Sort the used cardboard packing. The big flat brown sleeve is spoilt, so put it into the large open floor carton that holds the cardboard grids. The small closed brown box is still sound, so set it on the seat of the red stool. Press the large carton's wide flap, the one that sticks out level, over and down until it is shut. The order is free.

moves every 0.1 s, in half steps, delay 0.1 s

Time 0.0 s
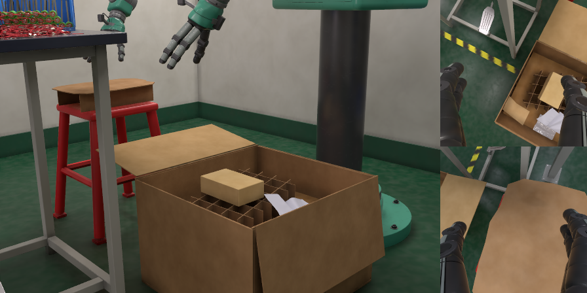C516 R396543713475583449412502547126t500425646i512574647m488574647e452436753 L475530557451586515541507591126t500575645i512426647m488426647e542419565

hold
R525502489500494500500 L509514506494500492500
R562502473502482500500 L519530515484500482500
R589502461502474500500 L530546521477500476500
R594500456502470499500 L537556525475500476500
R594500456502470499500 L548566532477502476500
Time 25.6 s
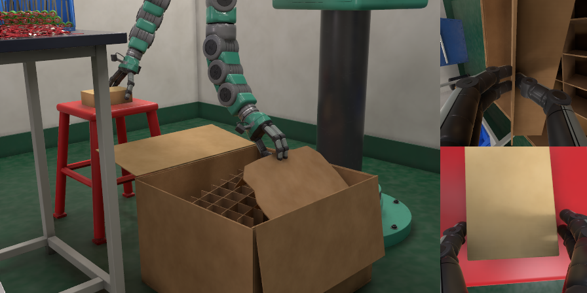C516 R401580735461587469438500578122t500430645i512569647m488569646e457463753 L537605602549567444456575550000t500507645i512492646m488493646e499497655

L475544527513500513500t500480490
L492530508510500509500
L506516493505500503500t500477488i500521488m500523486
L514510485
L514510483
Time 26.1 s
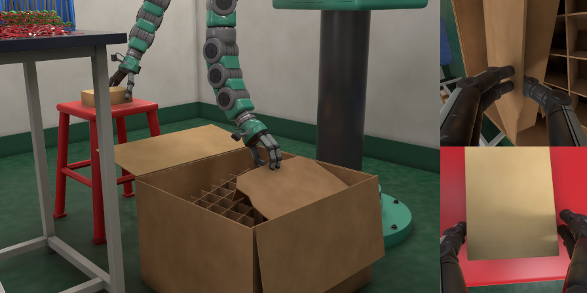C516 R401580735461587469438500578122t500430645i512569647m488569646e457463753 L534613605544574449452568555000t500509646i512494645m488494645e499500654

L509506488
hold
Lt500475486i500521489
hold
R501494502 Lt500481490i500516492m500518490
R514464511e516464520 Lt500493497i500506497m500506497
R526432520t500502500i500499500m500499500e529432544 Lt500501500i500499500m500499500
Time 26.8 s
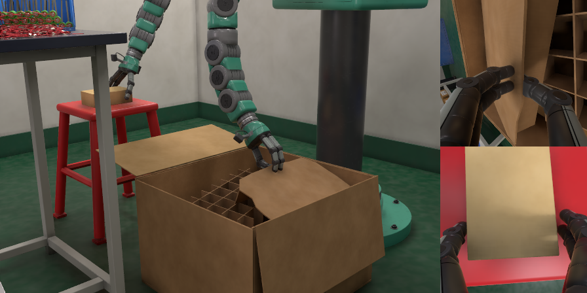C516 R402580736461587469438500578122t500430645i512569647m488569646e457463753 L535614604545573449452568555000t500510646i512494645m488494645e500501653

R542422524497502495500 Lt500501500
R559434530492502490500i500499500m500499500 Lt500502500i500498500m500498500
R578452535486504482500i500499500m500499500 Lt500502500i500498500m500498500
R591472540481504475500t500505501i500496501m500496501 Lt500506499i500494500m500494500
R603488543479504468500t500503500i500497500m500497500 Lt500511499i500486501m500485501
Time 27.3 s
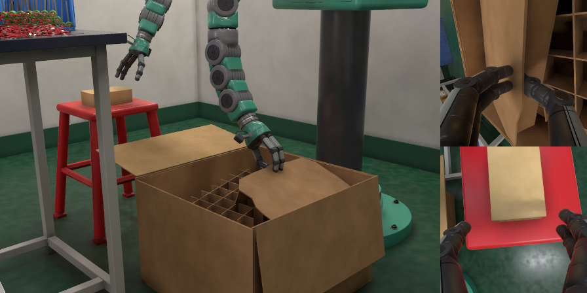C516 R414563742464587466440507580119t500432645i512568647m488568647e464445772 L535614603544574449451567556004t500512646i512491645m488492645e500501652

R603494541477506468500t500504500i500495500m500495500 Lt500514499i500482501m500481501
R601502534477506468500 L486492517i500487501m500487501
R598510521477504468500t500502500i500496500m500496500 L466482541t500501500i500498501m500498501
R593522507479504468500t500502500i500496500m500496500 L458464550t500503500i500497500m500498500
R585530495478506470500t500503500i500496500m500496500 L466448539t500502500i500499500m500498500
